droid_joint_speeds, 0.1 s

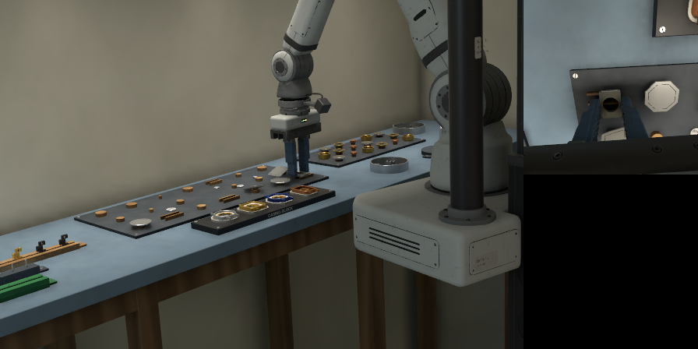R joints -13 25 125 0 30 0, 472 94 22, 0 0 -100, -22 98 0, 26. Torso joints 486. Camera -1034 1130 454, 82 -52 -23, -54 -84 -6

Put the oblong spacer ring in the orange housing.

[-0.01, -0.18, 0.00, 0.00, 0.18, 0.01, 0.78, -0.001]
